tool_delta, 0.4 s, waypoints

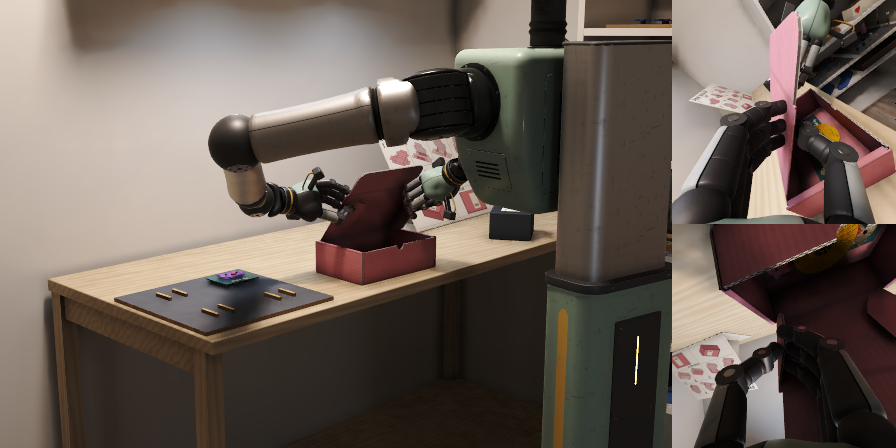R 179 416 2146, -52 58 63, -84 -20 -51, 2, tips 0 -11 145, 23 1 145, 0 9 147, -23 4 145. L 20 394 2067, 82 16 55, 35 63 -70, 1, tips 0 15 144, 23 -5 145, 0 -4 144, -23 -3 145. Base. Camera 563, 0 21 98, 100 1 0

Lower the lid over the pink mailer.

R486474471500501499515t500491500i500514501m500509500r500512501 L499501499500499500499t500472484i500515493m500515491r500514493 B500500500
